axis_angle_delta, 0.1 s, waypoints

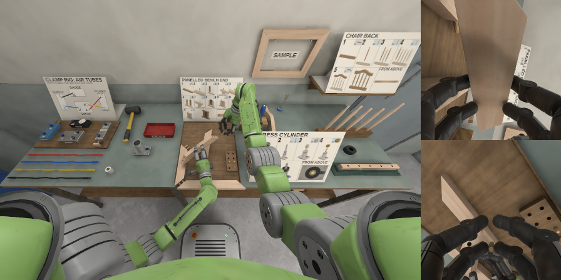R 622 -87 160, -5 26 -96, -62 -76 -18, 4, tips 19 -10 146, 18 10 146, -18 11 147, -18 -11 147. L 528 57 101, 98 20 -9, 5 18 98, 37, tips 19 26 145, 18 -27 146, -18 -23 146, -18 23 146. Base. Head 0 54. Camera 109 0 779, 58 0 -81, 0 -100 0

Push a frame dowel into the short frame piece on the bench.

right position: -0.8 1.2 -1.6; rotation: 0.71 0.06 -0.70 0.7; gripper: 0.4; thumb: 0.0 0.0 0.0; index: 0.0 0.0 0.0; middle: 0.0 -0.3 -0.1; ring: 0.0 0.2 -0.1
left position: -0.2 0.0 0.1; rotation: 0.18 -0.97 -0.16 0.1; gripper: 2.2; thumb: 0.0 -3.5 -1.7; index: 0.0 5.0 -3.0; middle: 0.0 4.4 -2.7; ring: 0.0 -4.2 -2.6
base: 0.0 0.0 0.0
head: 0.1 0.0
